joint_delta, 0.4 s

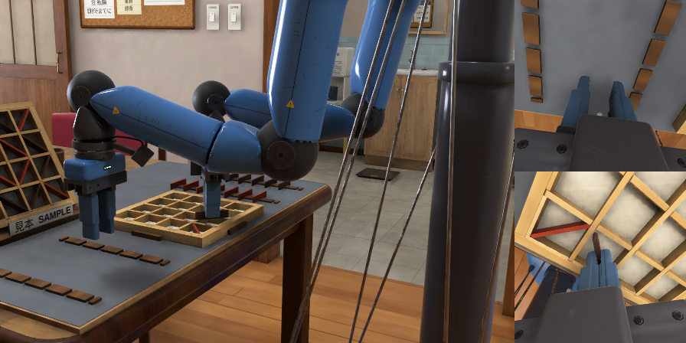R joints -44 6 98 0 -103 -2, 362 55 772, 0 0 -100, 71 -70 0, 4. L joints 17 0 109 0 -110 -16, 417 318 802, 0 0 -100, 1 -100 0, 26. Torso joints 652. Base. Camera -249 1004 1120, 46 -86 -23, -88 -47 1

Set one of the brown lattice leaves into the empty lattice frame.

R501500489500511498496 B500500500
